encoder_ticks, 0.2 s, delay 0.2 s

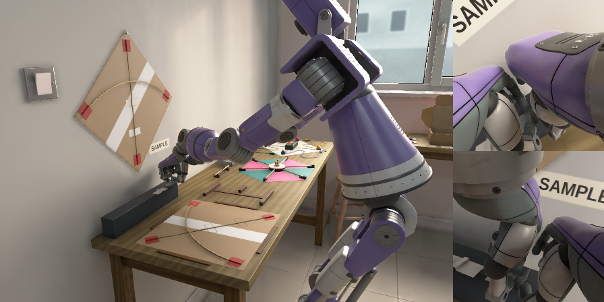R joints 65 8 -53 49 -157 12 -138, 680 29 84, 32 47 -82, 91 8 41, 30, tips 15 16 107, 16 78 107, 6 44 74, -10 40 66. L joints 69 2 -42 51 8 -59 39, 659 46 74, 0 0 -100, -100 -5 0, 10, tips 18 -29 106, 18 -64 108, 7 -44 66, -10 -41 59. Torso joints 467. Base. Camera -157 1078 561, 46 -85 -27, -88 -47 -2
2790,2137,1447,2606,265,2190,481,30,15,16,107,16,78,107,6,44,74,-10,40,66,2831,2071,1572,2627,2141,1379,2495,10,18,-29,106,18,-64,108,7,-44,66,-10,-41,59,467,0,0,2048

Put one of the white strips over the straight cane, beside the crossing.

2783,2160,1447,2643,270,2205,484,29,15,16,107,16,78,107,6,44,75,-9,40,66,2829,2077,1574,2650,2142,1361,2494,7,17,-30,105,19,-60,106,7,-44,66,-10,-42,60,467,0,0,2048
